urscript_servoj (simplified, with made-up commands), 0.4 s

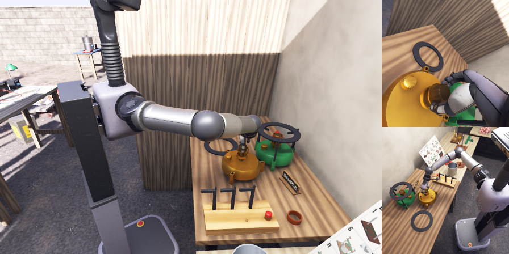R joints 115 69 46 94 125 39 136, 510 -262 144, 0 0 -100, 66 75 0, 45, tips 12 10 104, 20 68 106, 5 68 105, -8 35 50. Torso joints 815. Base. Camera -122 -831 697, 46 75 -48, 85 -53 -1
servoj([2.0101, 1.1977, 0.8019, 1.6463, 2.1732, 0.6726, 2.3660])
rq_move(112)
set_thumb([0.012, 0.010, 0.104])
set_index([0.020, 0.068, 0.106])
set_middle([0.005, 0.068, 0.105])
set_ring([-0.008, 0.035, 0.050])
set_torso([0.815])
set_base([0.000, 0.000, 0.0000])

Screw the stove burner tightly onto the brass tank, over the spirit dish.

servoj([1.8397, 1.0895, 0.9654, 1.4045, 2.4284, 0.9947, 1.7813])
set_ring([-0.008, 0.034, 0.055])
set_base([0.000, 0.000, 0.0005])
